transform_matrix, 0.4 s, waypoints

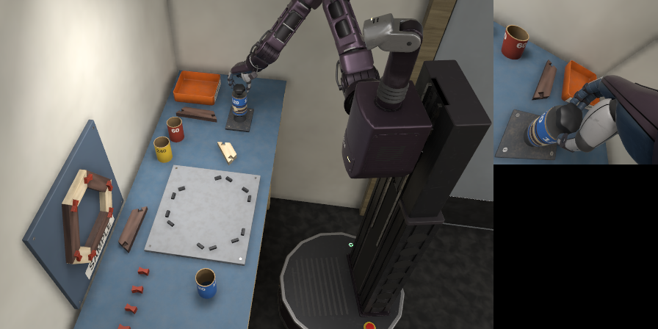R 401 -403 158, 0 1 -100, 83 -56 -1, 42, tips 12 12 104, 20 67 105, 5 67 105, -8 34 55, -18 33 49. Base. Camera 432 794 1165, -3 -64 -77, -100 5 0
matrix: 0.564 0.825 0.000 0.401 0.825 -0.564 0.009 -0.403 0.008 -0.005 -1.000 0.158; gripper: 0.042; thumb: 0.012 0.012 0.104; index: 0.020 0.067 0.105; middle: 0.005 0.067 0.105; ring: -0.008 0.034 0.055; little: -0.018 0.033 0.049
base: 0.000 0.000 0.000

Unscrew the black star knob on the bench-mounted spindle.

matrix: 0.997 0.081 0.001 0.403 0.081 -0.997 -0.002 -0.404 0.001 0.002 -1.000 0.158; thumb: 0.013 0.012 0.104; ring: -0.008 0.035 0.055; little: -0.018 0.033 0.050
